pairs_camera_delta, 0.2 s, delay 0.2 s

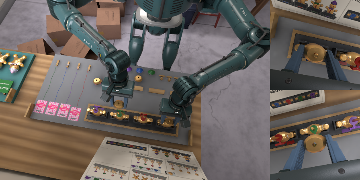R -66 56 596, -7 67 74, -99 -16 6, 44. L 144 133 619, -8 67 74, -99 -15 4, 44. Base. Camera 746, 1 -35 -94

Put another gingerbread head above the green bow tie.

R: position x=-3 y=+31 z=-5 rotation rx=+0.9 ry=-0.5 rz=-0.3 grip=-10 | L: grip=+13
